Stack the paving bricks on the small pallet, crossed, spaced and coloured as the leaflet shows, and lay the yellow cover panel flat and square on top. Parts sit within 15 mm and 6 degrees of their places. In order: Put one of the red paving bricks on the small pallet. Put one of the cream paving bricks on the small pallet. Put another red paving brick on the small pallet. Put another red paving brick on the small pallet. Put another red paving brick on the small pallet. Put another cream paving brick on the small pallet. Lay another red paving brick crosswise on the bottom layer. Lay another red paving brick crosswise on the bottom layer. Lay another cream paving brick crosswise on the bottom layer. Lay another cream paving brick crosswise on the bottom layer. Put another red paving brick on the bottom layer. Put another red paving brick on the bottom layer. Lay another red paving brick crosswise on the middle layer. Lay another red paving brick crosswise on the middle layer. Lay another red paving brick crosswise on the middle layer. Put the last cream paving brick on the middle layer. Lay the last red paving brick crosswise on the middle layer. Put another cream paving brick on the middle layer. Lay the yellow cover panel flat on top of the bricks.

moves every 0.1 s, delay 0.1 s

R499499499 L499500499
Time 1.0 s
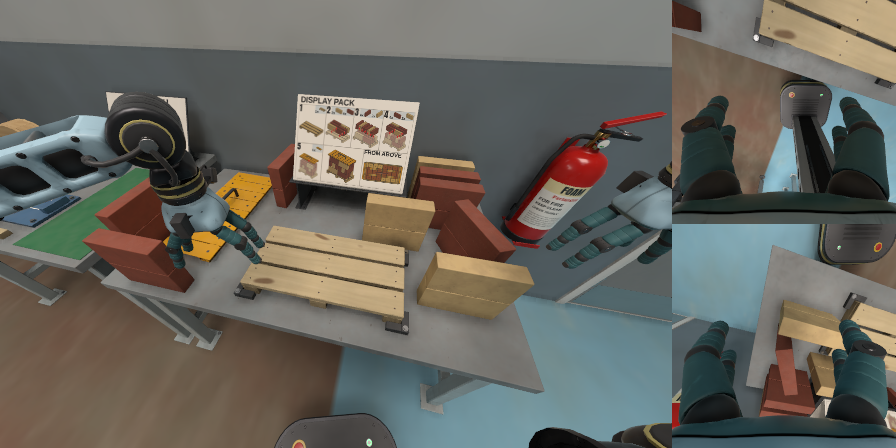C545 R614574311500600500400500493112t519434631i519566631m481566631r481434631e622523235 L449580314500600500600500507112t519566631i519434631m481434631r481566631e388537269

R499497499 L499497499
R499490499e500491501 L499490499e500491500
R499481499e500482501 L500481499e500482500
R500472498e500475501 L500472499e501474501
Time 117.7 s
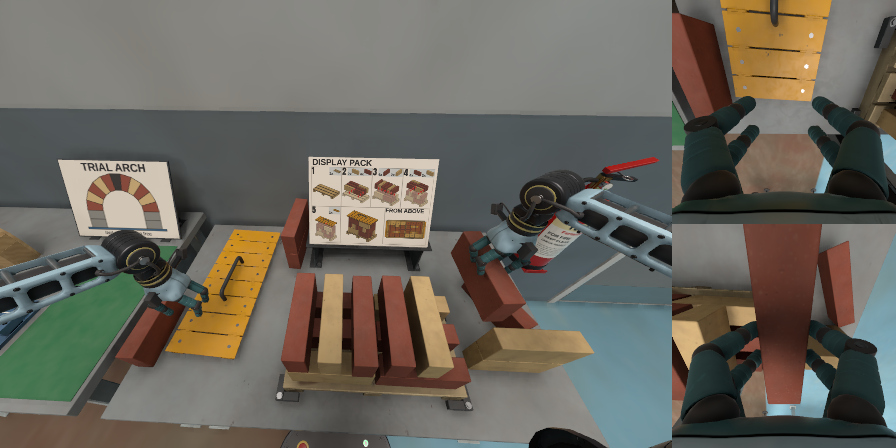C545 R592615328501600500600499499043t518470630i519529631m481529631r481470631e626555259 L401640315500600499600500497058t519537631i519463631m481463631r481537631e376554249

R457512452 L436523505
R463514450 L436523504
R470515454 L436525504
R477515461 L438526504
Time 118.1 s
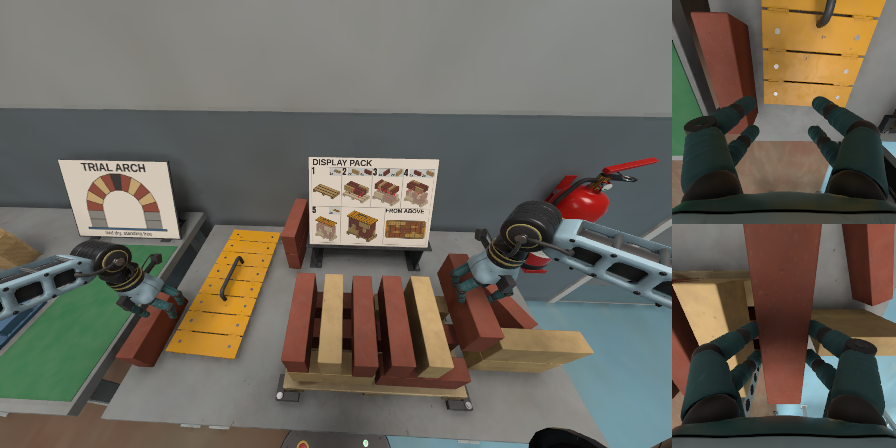C545 R580622314500600501600500497043t518470630i519529631m481529631r481470631e627555255 L382647317500600499600500497058t519537631i519463631m481463631r481537631e376556249

R484514472 L443528504
R490513482 L451530504
R495511490 L465530503
R498508495 L479527502
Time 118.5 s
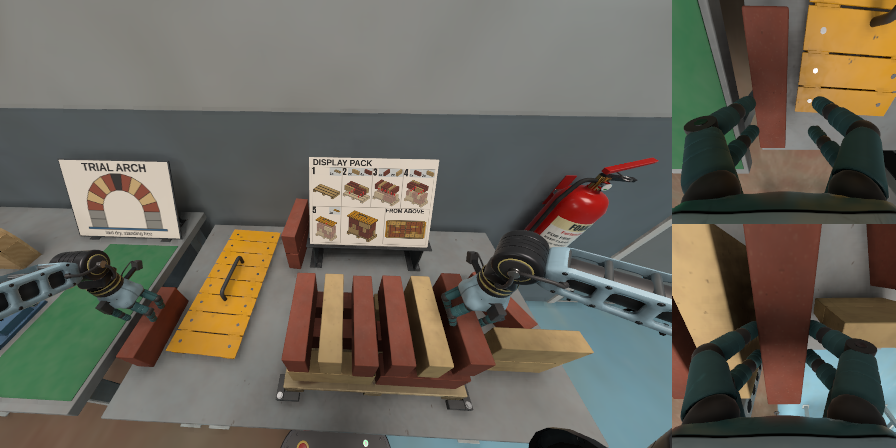C545 R575630306500600500600500497043t518470630i519529631m481529631r481470631e628556252 L362658319500600499600500497058t519537631i519463631m481463631r481537631e380562256

R499502497 L490518500
R499497498 L497509499
hold
hold
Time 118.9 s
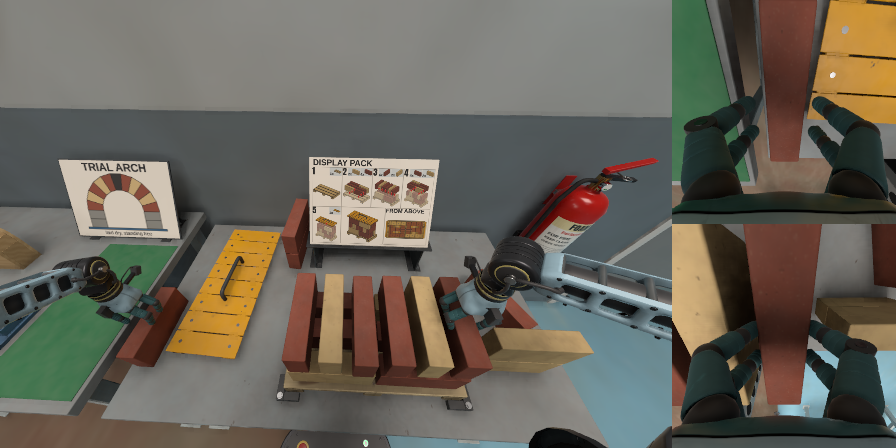C545 R575631305500600500600500497043t518470630i519529631m481529631r481470631e628556253 L360663319500600500600500497058t519537631i519463631m481463631r481537631e381565259

hold
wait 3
L499500499
hold
hold
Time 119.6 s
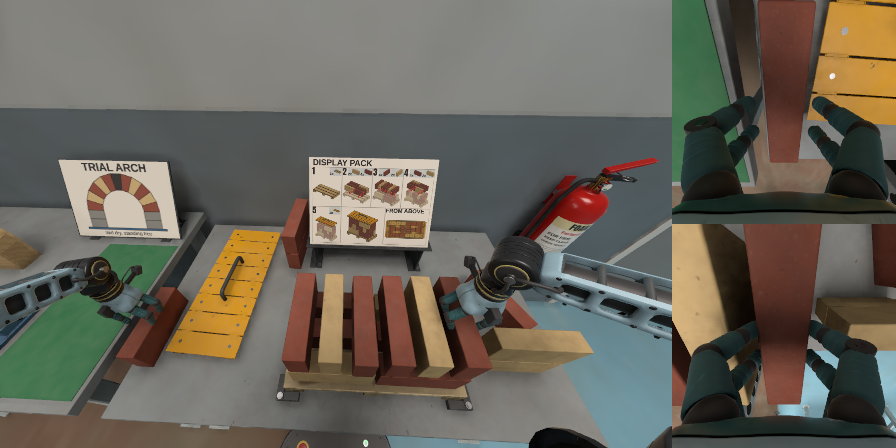C545 R575631305500600500600500497043t518470630i519529631m481529631r481470631e628556253 L360663319500600500600500497058t519537631i519463631m481463631r481537631e381565259

hold
R499501498t500524492i500464485m500464485r500536485 L500511499t500495500i500505500m500505500r500495500
R499500498t500508498i500487497m500487497r500513497 L500521498
R499499498t500499500i500501500m500501500r500499500 L500523498t500495500i500505500m500505500r500495500
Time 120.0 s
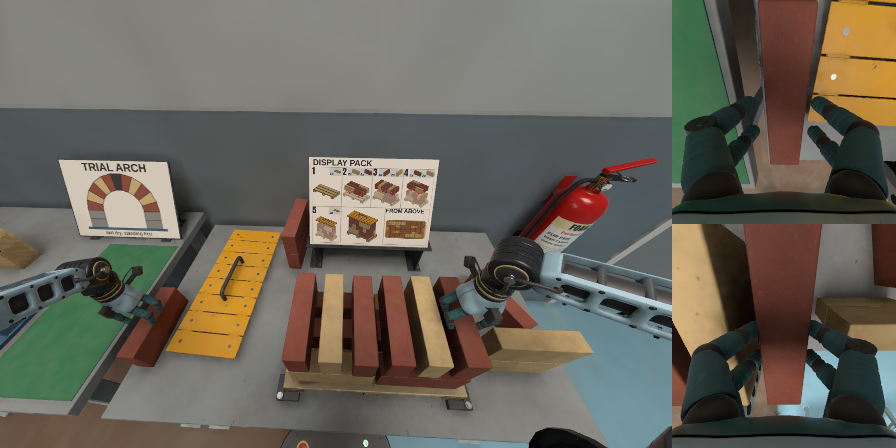C545 R575631306500600500600500497044t518470630i519530631m481530631r481470631e628556253 L359666319500600500600500497052t519533631i519466631m481466631r481534631e383567261

R499497498t500497500i500503500m500503500r500497500 L500517499t500495500i500505500m500505500r500495500
R500487498t500495500i500504500m500504500r500495500 Lt500499500i500505500m500505500r500500501
R502476499t500494500i500505500m500506500r500494500 Li500505500m500505500
R508470503t500496501m500505500 Lt500493498i500509498m500509498r500490498
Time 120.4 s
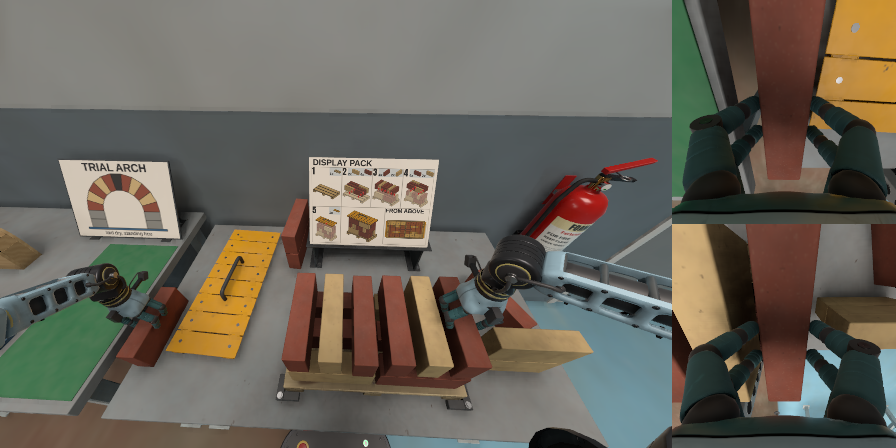C545 R575629305500600500600500497052t518466630i519534631m481534631r481466631e628556253 L359670319500600500600500497048t519533631i519469631m481469631r481533631e384570263

R517472509m500503500r500498500 L500501499t500479495i500526492m500526492r500469491
R532480517 Lt500468488i500540481m500541481r500454479
R545487523 L500498499t500466487i500544478m500544477r500452476
R554496527500497500500 L501487499i500544477
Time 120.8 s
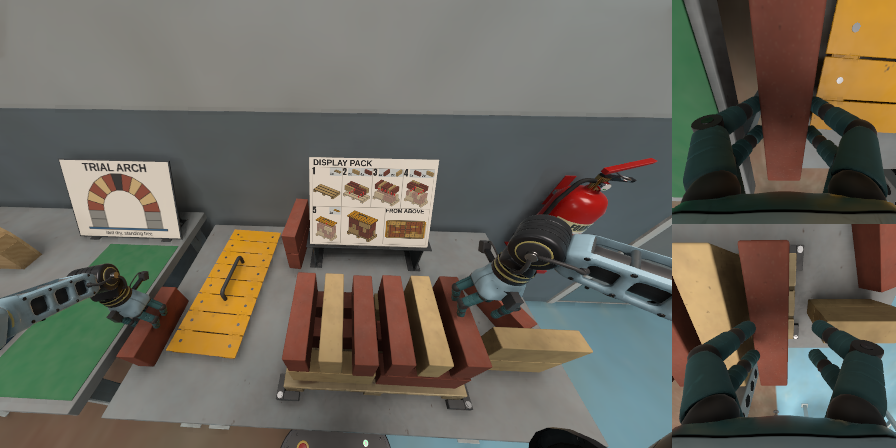C545 R584620311499600500600501497058t518463631i519537631m481537631r481463631e628553249 L360670320500600500600500497043t519531630i519471631m481471631r481531631e384570263

R557504529500494499500 L503473499500499499500e490481491
R558515529500490499500 L511455497500496499500e484470480
R558525526501488499500 L523439494501492500500m500545476e480465471
R557535524501487500500 L537435491501489500500e482466465
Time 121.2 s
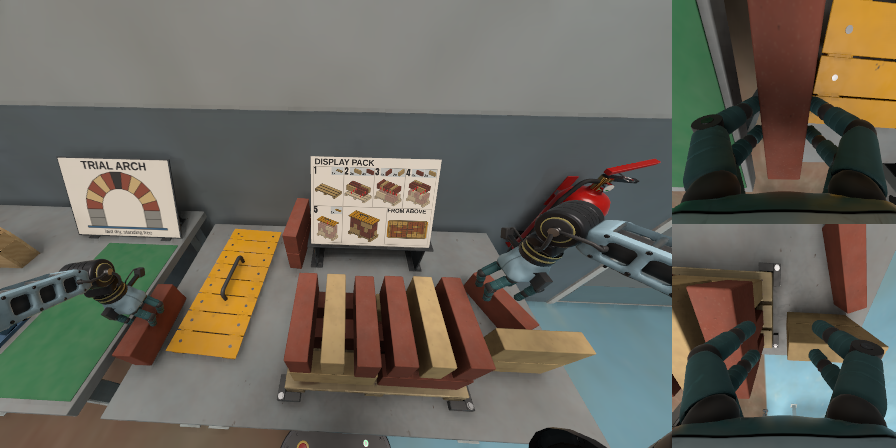C545 R604623320499600499600501506058t518463631i519537631m481537631r481463631e630553248 L364661318500600499600500500043t519530630i519471631m481471631r481530631e382562256

R555540523501487500500 L546428489501486500500e484473461
R552543523501487499500 L552434488500484499500
R549545524502487499500e493512530 L556441488500482499500
R547546523502487499500e489513533 L558450488500482499500
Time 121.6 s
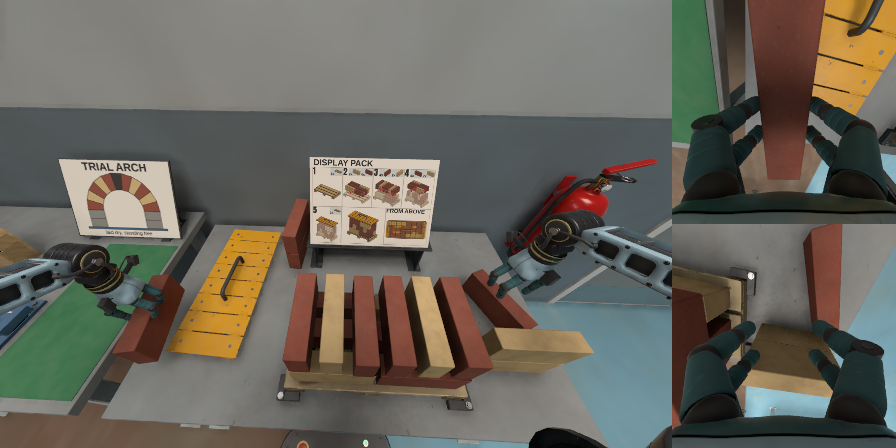C545 R619636328499600499598502519058t518463631i519537631m481537631r481463631e628556255 L376643315499600500599501515043t519530630i519471631m481471631r481530631e377556247

R547546523502487498500e485517537 L559452488500482500500
R542547519502489498500 L560453487500482500500
R534548514501491498500 L560452486500481499500
R522544509501494499500 L561453485500481499500
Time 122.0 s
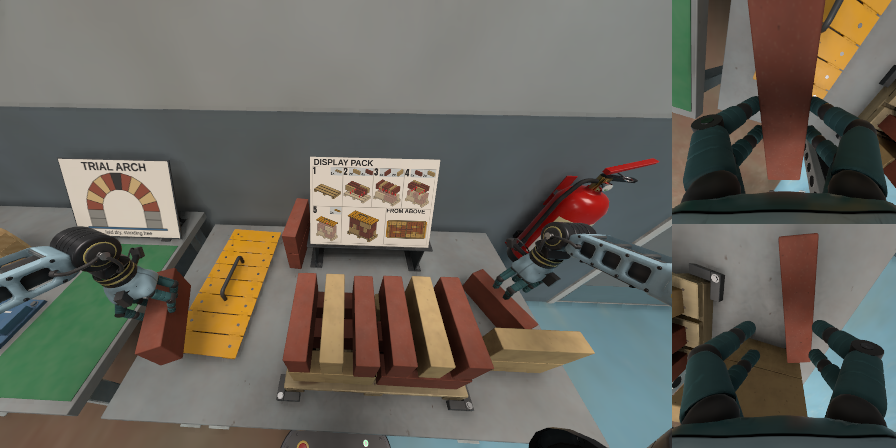C545 R634653337499600499594501534058t518463631i519537631m481537631r481463631e622564269 L398628310499600500592501538043t519530630i519471631m481471631r481530631e375553239

R512536504 L560454485500481499500
R505523500 L560455485500481499500
L560456486500481500500
L561456485500481500500e507485527
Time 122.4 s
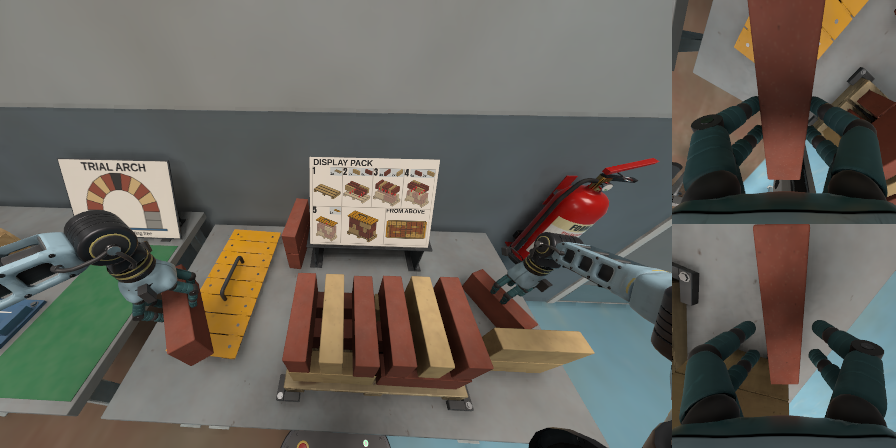C545 R637662338499600499593501536058t518463631i519537631m481537631r481463631e617570274 L418615306500600500581500558043t519530630i519471631m481471631r481530631e376551242

R501501499 L562458485500481500500e509482532
L563460485500481499500e512480536
L564463484500480499500e517479541
L565467484500480499500e523475545
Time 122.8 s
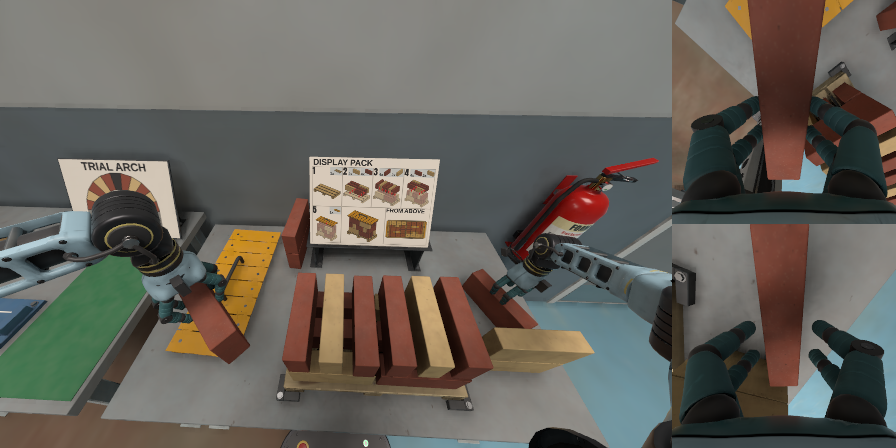C545 R637663338500600500593501536058t518463631i519537631m481537631r481463631e617570275 L438604301500600500566500575043t519530630i519471631m481471631r481530631e379546253

L567473483500479500500e530475550
L568479482500479500500e536475551
L570484482501478499500e543476551
L570489482501478499500e548477549
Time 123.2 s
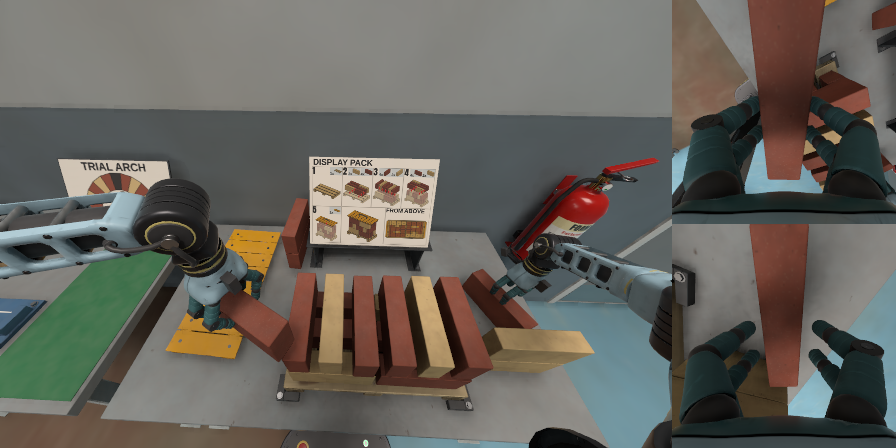C545 R637663338500600500593500536058t518463631i519537631m481537631r481463631e617570274 L458598297499600500548501588043t519530630i519471631m481471631r481530631e386539266

L570492482501478499500e556479547
L569495482500478499500e562483543
L568497482500479498500e563485536
L561499484500481498500e559489528
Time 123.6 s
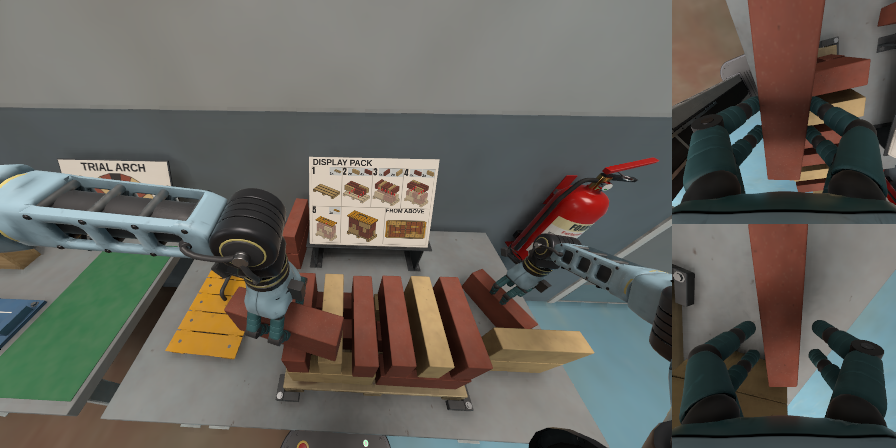C545 R637663338500600500593500536058t518463631i519537631m481537631r481463631e616570274 L481598292498600500524501597043t519530630i519471631m481471631r481530631e404533283

L551502486500484498500e552493520
L536506489501488499500e539499514
L523509492501492499500e527504510
L512510495e516505506
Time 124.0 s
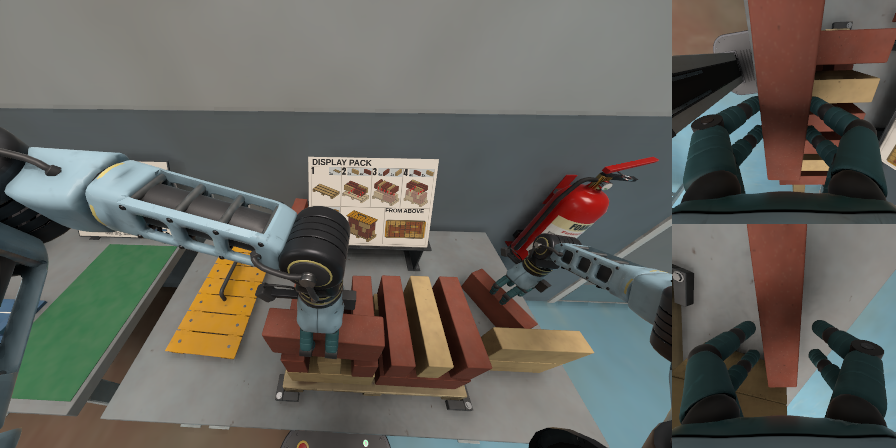C545 R636663338500600500593501536058t518463631i519537631m481537631r481463631e616569274 L498603288499600500505500600043t519530630i519471631m481471631r481530631e423531292

R498498498 L505508497e508505504
L501503498e504501501
L500498498e501500500
Le502500500
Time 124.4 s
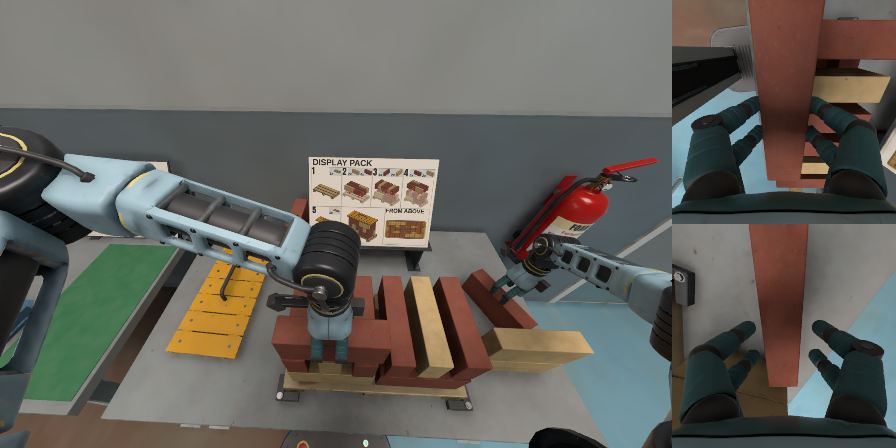C545 R637663338500600500593501536058t518463631i519537631m481537631r481463631e616570274 L499606288500600500504500600043t519530630i519471631m481471631r481530631e426532293

hold
hold
hold
R499510498t500505500i500495500m500495500r500505500 L500502498t500483496i500525492m500525492r500474492
R498520497501499499500 Lt500501500i500501500m500501500r500501500
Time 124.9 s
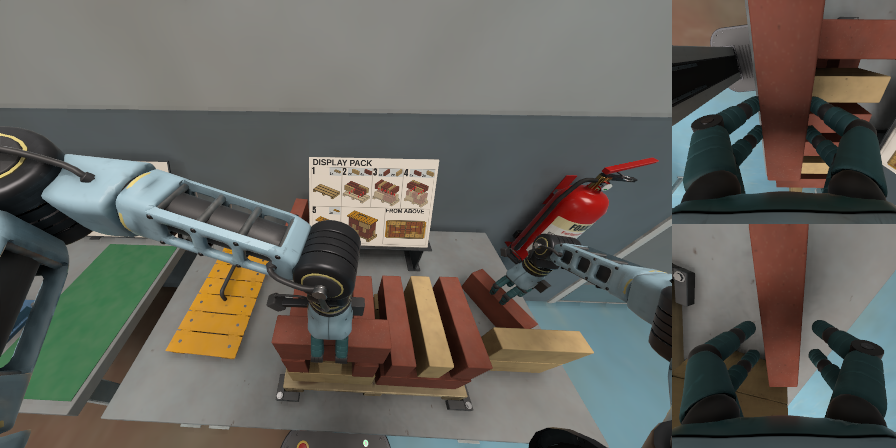C545 R637664338499600500593501536056t518464631i519536631m481537631r481464631e616570275 L499606288500600500504500600043t519531630i519471631m481471631r481531631e426532294

R498522498t500505500i500495500m500495500r500505500 L500501498t500502500i500498500m500498500r500502500
R499517499t500505500i500495500m500495500r500505500 L500498498t500504500i500496500m500496500r500504500
R500508499500500500500t501500500i500495500m500495500r500501500 L499488499t500509500i500489500m500488500r500508500
R500503499i500495500m500495500r500499500 L497477500t500510500i500489500r500509500
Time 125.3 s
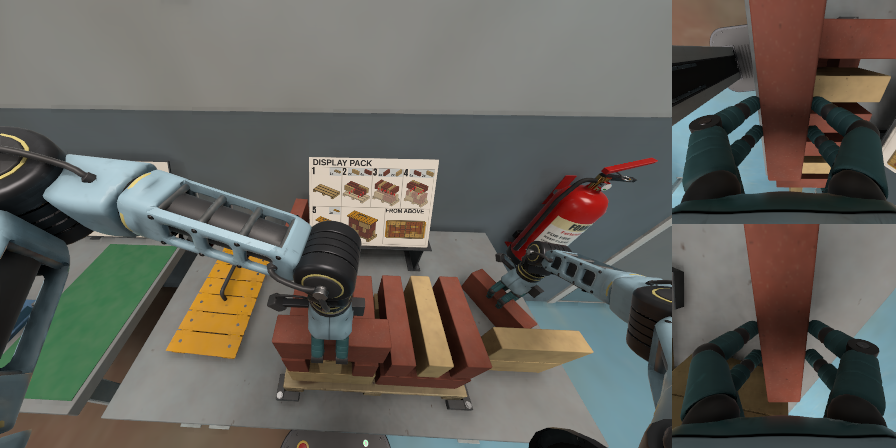C545 R636670338500600500593500537048t518468631i519531631m481531631r481467631e613574277 L500605288500600500504500600054t519536630i519467631m481466631r481536631e426532294

Rt500507498i500491498m500491498r500510498 L490472503500503500500t500505500i500492500m500492500r500506500
Rt500521494i500474492m500474492r500530491 L480473506500507500500m500497500
Rt500532488i500460481m500460481r500545480 L465480512500512500500t499499501i500499500
R499496499t500534487i500456477m500456477r500548476 L452486517500517500500
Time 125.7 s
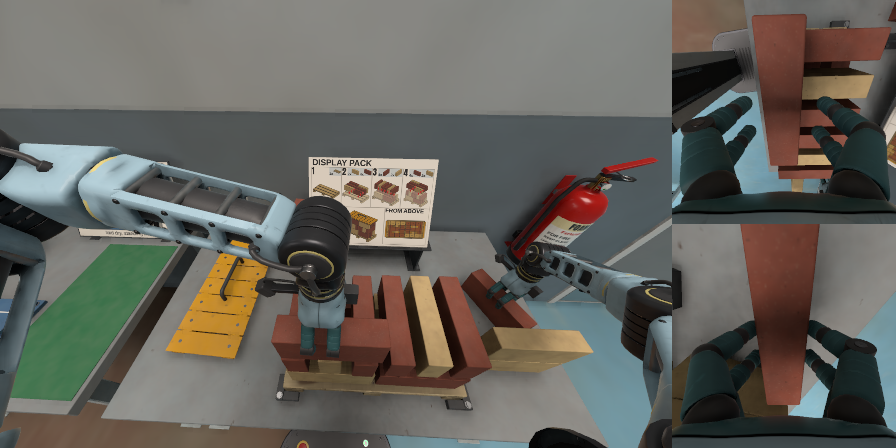C545 R636671338500600500593500537044t519469630i519529631m481529631r481469631e612575278 L494596290500600500511500599066t519541631i519459631m481459631r481541631e418530291

R499485499r500546477 L442493521500520500500e446509474
R499471500t499532488 L438498523500522501500e446512470
R496451500501503500500i500455477 L435502523500522501500e449515467
R490433500501505500500 L433506521500522501500e454518466
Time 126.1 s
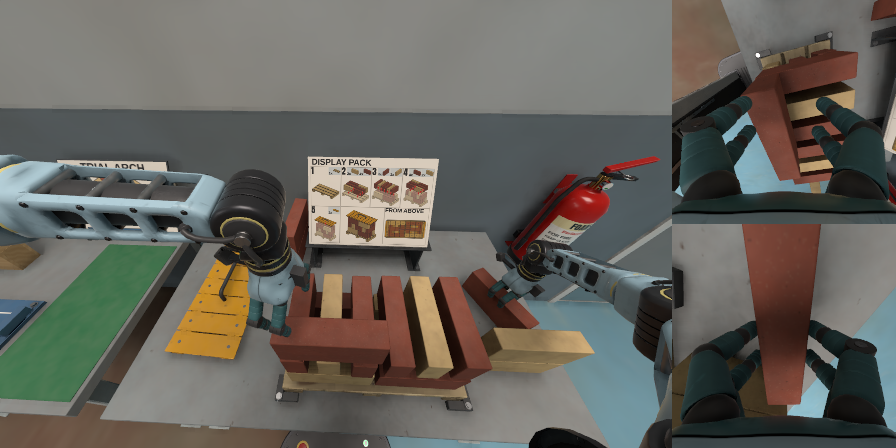C545 R635665337500600499593500537043t518470630i519529631m481529631r481470631e615570273 L474594297500600500534500594066t518541631i519459631m481459631r481541631e398533279

R482417500501509500500 L433513519500522500500e462520467
R475415501501512500500 L435520519500522501500
R470419502500516501500 L438526521501522501500
R466426501500519501500 L440529522501521501500
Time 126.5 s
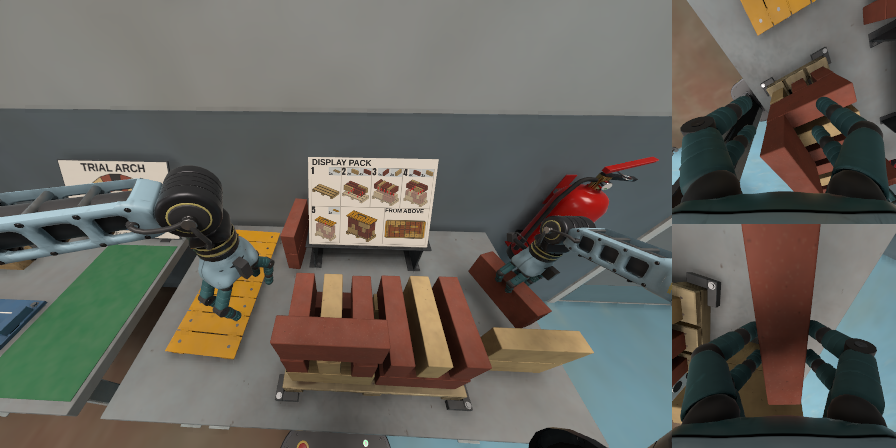C545 R629641339501600500597499525043t518470630i519529631m481529631r481470631e622560266 L453600306501600499557500582066t518541631i519459631m481459631r481541631e386541268

R463431500500522501500 L441531521501520501500
R461433497500524500500 L441532520501520501500
R459436494500525500500 L441533519501520501500
R460438491500525500500 L442534519501520501500
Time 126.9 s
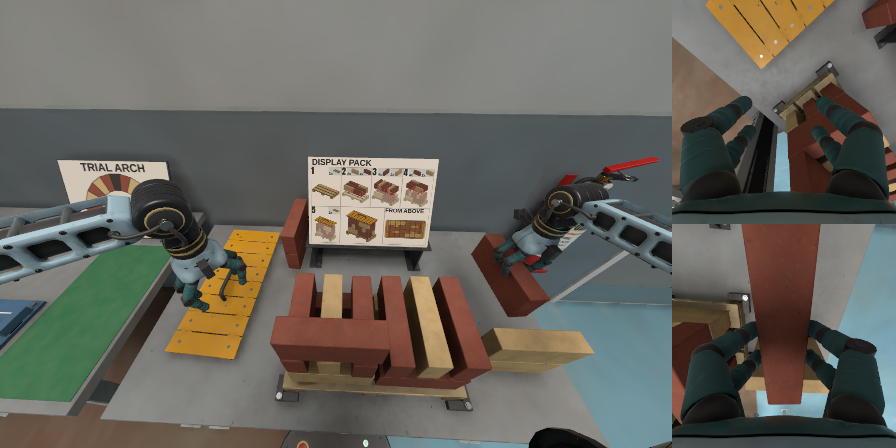C545 R618623338501600500600499502043t518470630i519529631m481529631r481470631e624556262 L437609312501600499573500568066t518541631i519459631m481459631r481541631e380546260

R461442489500524501500 L447536517501518501500
R462445488500524501500 L455538514501515501500
R463451486500524501500 L468535509501511501500e500507500
R463457484500525500500 L480531505e502503503
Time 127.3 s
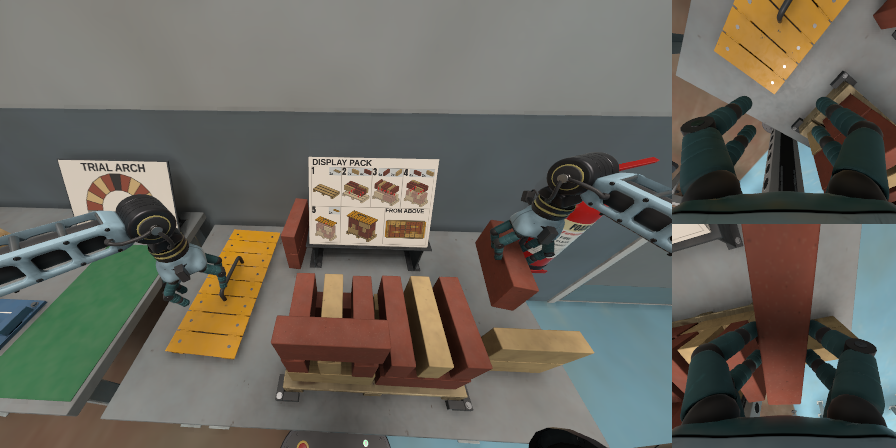C545 R605605334500600500595500470043t518470630i519529631m481529631r481470631e625553260 L419623319500600499586500551066t518541631i519459631m481459631r481541631e378551256

R464465482500525500500 L490520501e502502505
R464473480500525500500 L495510499
R465480479501524501500 L498503498501501500500
R465484478501524501500
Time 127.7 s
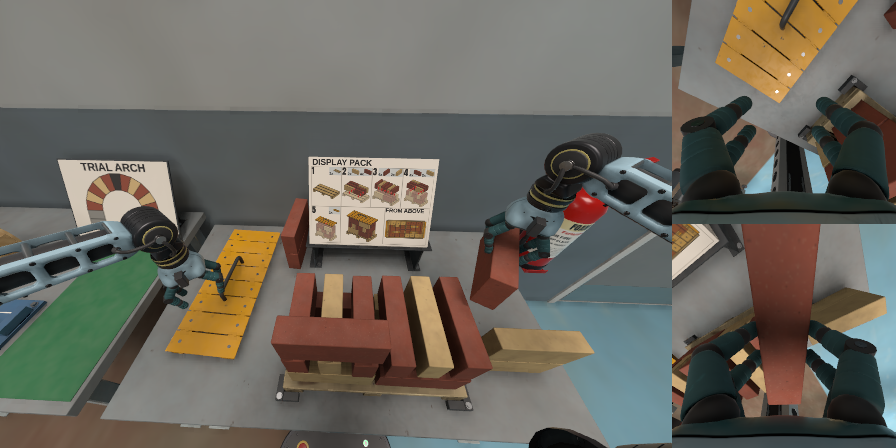C545 R594597329501600500582500443043t518470630i519529631m481529631r481470631e625552259 L417628319500600499587501549066t518541631i519459631m481459631r481541631e379551256

R465488478500524501500
R465490478500525500500
R465492477500525500500
R465493477500524500500
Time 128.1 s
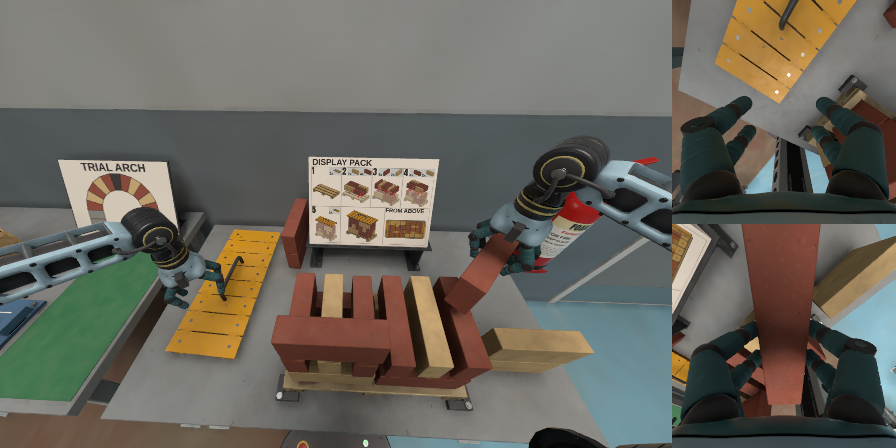C545 R583596322500600500563500422043t518470630i519529631m481529631r481470631e626552259 L417628320500600499587500549066t518541631i519459631m481459631r481541631e379552256

R466494477500524501500
R466495477500524501500
R466496477500525500500e496498509
R465497478500524500500e495496512
